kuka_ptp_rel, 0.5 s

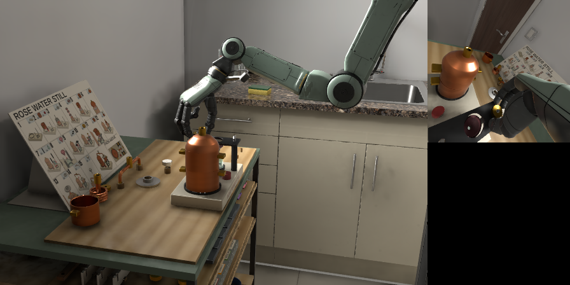R joints 8 13 97 25 -83 -42, 626 24 1017, 0 0 -100, 80 60 0, 35, tips 19 29 149, 31 83 150, 8 83 150, -13 48 79. Torso joints 838. Base. Camera 222 1445 1504, 23 -91 -33, -97 -24 1

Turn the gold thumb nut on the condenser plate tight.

PTP_REL {A1 1.88, A2 13.24, A3 -20.19, A4 11.43, A5 -18.83, A6 -41.14}
GRIP(26.0)
SET_thumb({thumb_x -0.1, thumb_y 5.1, thumb_z 0.0})
SET_index({index_x 0.1, index_y -3.8, index_z -0.2})
SET_middle({middle_x 0.6, middle_y -5.6, middle_z 0.0})
